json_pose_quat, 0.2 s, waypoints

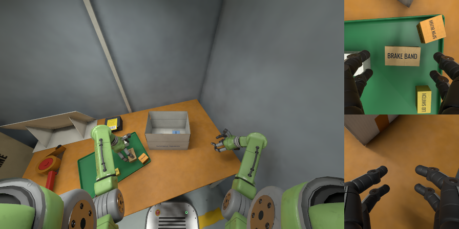R 483 -300 116, 40 41 -82, 71 -71 0, 45, tips 19 -30 146, 18 31 147, -18 31 147, -18 -30 147. L 439 289 101, 11 -20 -97, -87 -49 0, 105, tips 18 61 147, 18 -61 147, -18 -61 147, -18 61 147. Base. Head 0 48. Camera 111 0 814, 67 0 -74, 0 -100 0
{"right": {"position": [0.483, -0.300, 0.116], "rotation": [0.117, -0.881, -0.365, -0.278], "gripper": 0.045, "thumb": [0.019, -0.030, 0.146], "index": [0.018, 0.031, 0.147], "middle": [-0.018, 0.031, 0.147], "ring": [-0.018, -0.030, 0.147]}, "left": {"position": [0.439, 0.289, 0.101], "rotation": [0.058, 0.857, -0.503, 0.097], "gripper": 0.105, "thumb": [0.018, 0.061, 0.147], "index": [0.018, -0.061, 0.147], "middle": [-0.018, -0.061, 0.147], "ring": [-0.018, 0.061, 0.147]}, "base": [0.000, 0.000, 0.000], "head": [-0.002, 0.837]}

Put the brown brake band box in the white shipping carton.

{"right": {"gripper": 0.046, "thumb": [0.019, -0.029, 0.147], "index": [0.018, 0.031, 0.146], "ring": [-0.018, -0.031, 0.147]}, "left": {"position": [0.439, 0.289, 0.085], "rotation": [0.057, 0.856, -0.505, 0.096], "index": [0.018, -0.060, 0.147]}, "base": [0.000, 0.001, 0.000], "head": [-0.019, 0.825]}
